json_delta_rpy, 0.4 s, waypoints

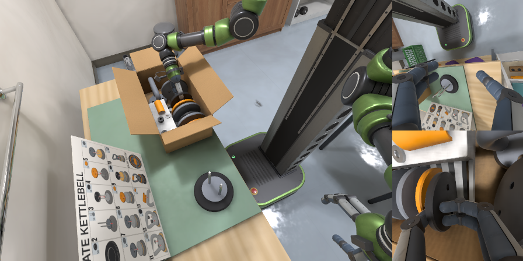R 428 -294 116, 0 32 -95, 0 -95 -32, 3, tips 0 -37 149, 12 -17 119, -12 -17 117. L 266 388 264, -15 -40 -90, 30 85 -43, 70, tips 0 44 145, 12 -43 147, -12 -43 147. Base. Camera 575 333 776, -18 -52 -83, -92 40 -5

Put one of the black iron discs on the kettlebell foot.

{"right": {"position": {"x": 0.5, "y": 2.8, "z": 98.0}, "rotation": {"roll": -15.9, "pitch": -2.3, "yaw": 1.6}, "grip": 0.00, "thumb": {"thumb_x": 0.0, "thumb_y": 25.5, "thumb_z": -4.5}, "index": {"index_x": 0.0, "index_y": -10.9, "index_z": -6.8}, "middle": {"middle_x": 0.0, "middle_y": -10.0, "middle_z": -11.5}}, "left": {"position": {"x": -1.6, "y": 1.7, "z": -0.7}, "rotation": {"roll": -0.1, "pitch": -0.1, "yaw": 0.0}, "grip": 0.56, "thumb": {"thumb_x": 0.0, "thumb_y": 0.1, "thumb_z": 0.1}, "index": {"index_x": 0.0, "index_y": -1.1, "index_z": 0.1}, "middle": {"middle_x": 0.0, "middle_y": -1.1, "middle_z": 0.1}}, "base": {"forward": 0.0, "left": 0.3, "turn_left": 0.0}}
